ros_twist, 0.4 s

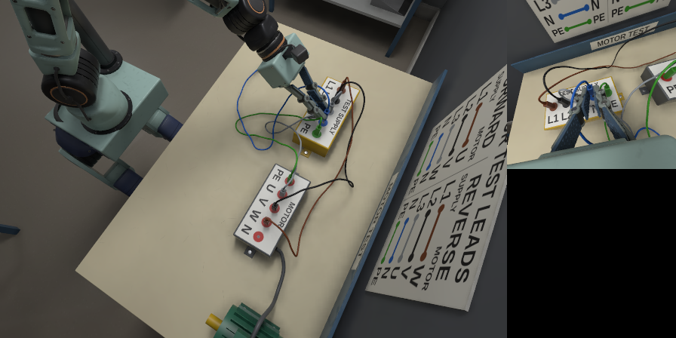R 562 248 108, 72 -1 -69, -2 -100 -1, 11. Base. Camera 631 -142 700, -21 28 -94, 86 50 -5

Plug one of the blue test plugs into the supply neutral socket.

twist: {linear: {x: -0.001, y: 0.005, z: -0.019}, angular: {x: 0.00, y: 0.00, z: 0.00}}
gripper: {position: 0.000}
cmd_vel: {linear: {x: 0.000, y: 0.000}, angular: {z: 0.000}}
